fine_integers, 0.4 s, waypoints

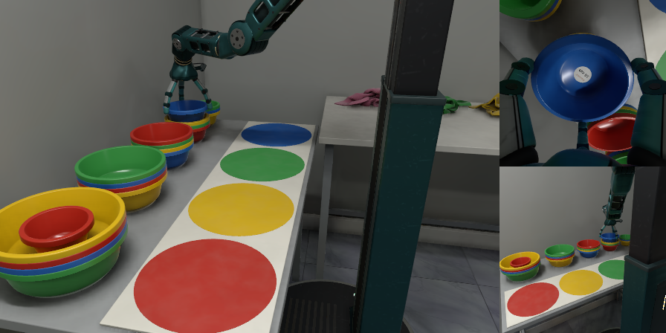R 561 -304 127, 0 0 -100, -52 85 0, 148, tips 0 -86 151, 74 43 151, -74 43 151. Base. Camera 54 989 495, 19 -89 -40, -98 -21 -1
56103,-30399,12702,8459,-30250,-38,14780,0,-8629,15125,7443,4297,15110,-7438,4294,15132,0,0,0

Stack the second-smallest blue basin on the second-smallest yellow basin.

56175,-30277,9987,8455,-30268,-25,14780,0,-8736,15126,7543,4347,15059,-7525,4337,15093,-5,0,0
